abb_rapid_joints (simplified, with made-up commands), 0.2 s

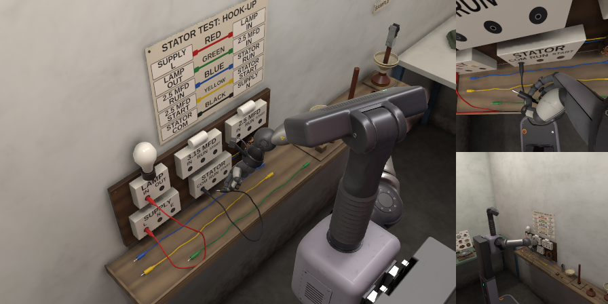R joints 111 58 48 104 119 37 -102, 488 -109 137, -21 83 -51, 64 -28 -72, 2, tips 15 29 91, 17 48 93, 5 38 53, -9 36 47. Torso joints 822. Base. Camera -167 515 1181, 52 -50 -70, -70 -71 -1
MoveAbsJ [110.5,57.6,48.5,103.5,118.8,36.6,-101.8], v10, fine, tool0;
g_MoveTo 1.6;
Set_thumb [14.7,28.6,90.7];
Set_index [17.1,47.8,92.5];
Set_middle [5.4,37.8,52.5];
Set_ring [-8.6,36.5,46.6];
Set_torso [821.8];
Set_base [0.0,0.0,0.0];

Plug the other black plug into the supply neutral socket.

MoveAbsJ [117.4,50.1,42.6,106.6,115.0,35.6,-74.8], v150, fine, tool0;
g_MoveTo 0.0;
Set_thumb [15.8,37.6,86.3];
Set_index [17.4,39.7,87.6];
Set_middle [5.4,37.6,52.9];
Set_ring [-8.6,35.7,47.2];
